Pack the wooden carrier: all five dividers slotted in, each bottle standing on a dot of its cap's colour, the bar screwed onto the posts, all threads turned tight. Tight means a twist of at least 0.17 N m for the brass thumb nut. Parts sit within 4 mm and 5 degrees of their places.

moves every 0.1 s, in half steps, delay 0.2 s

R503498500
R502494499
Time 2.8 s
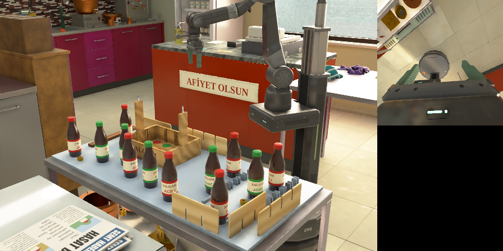C520 R504609787500600500464500593110e591519785

R502482499e500482500
R502466499e500464500
R503452500e500456500
R501446502e503458500
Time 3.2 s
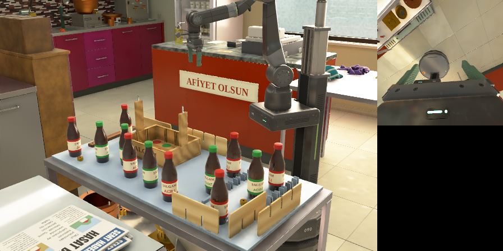C520 R504606787500600500464500593110e591518785

R501454502e501460502
R503460500e500460500
R502460499e500460500
R502462499e500460500
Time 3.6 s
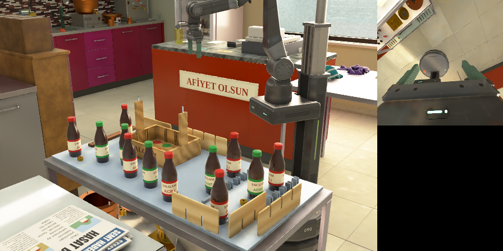C520 R504595787500600500464500593110e591508785

R502474499e494462499
hold
hold
hold
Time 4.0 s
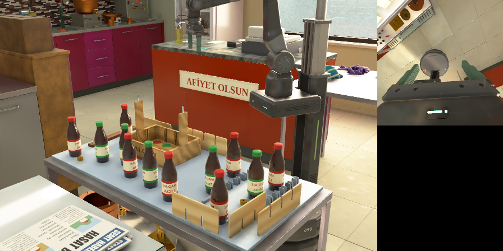C520 R504588787500600500464500593110e591499785

R501496502
hold
B501500501
B503502505
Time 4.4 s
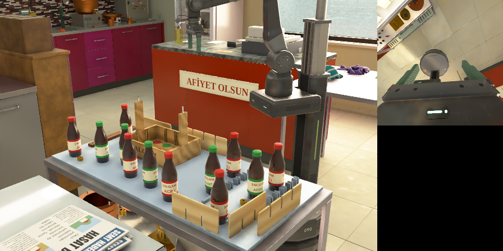C520 R503589787500600500464500593110e591499785

B507504513
B512507521
B517510529
B521512537
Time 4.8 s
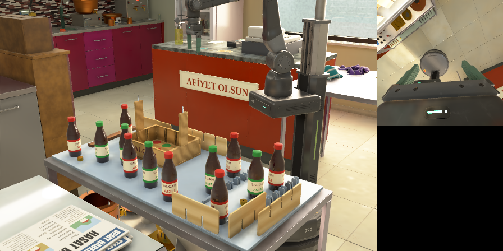C520 R502588782500600500462500592110e590499783

B524514544
B527517550
B531520557
B535522563
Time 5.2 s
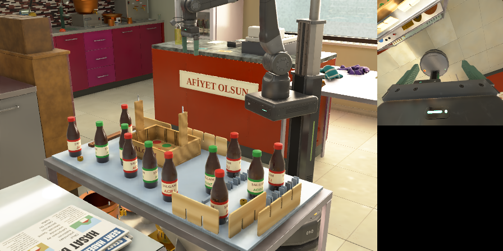C520 R498589758500600500451500587110e585499771

B537523567
B539525571
B541526575
B542528579
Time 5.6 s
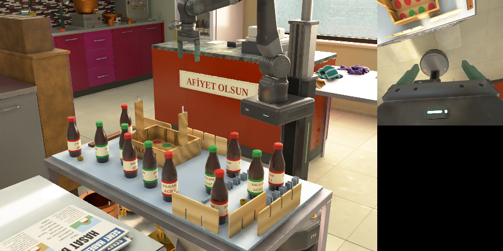C520 R497589718500600500435500576110e580499749

B543528581
B544529582
B545529582
B544529581
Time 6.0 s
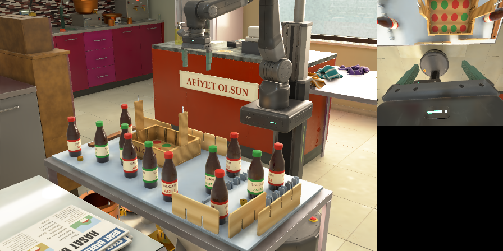C520 R507589670500600500419500558110e581499720

B543528580
R504498502 B542527578
B541526576
B540525572
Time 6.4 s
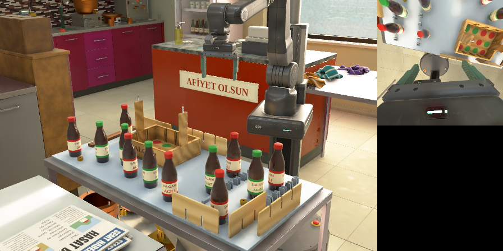C520 R529589624500600500407500536110e588499691

B537524568
B534522563
B531520557
B528517551
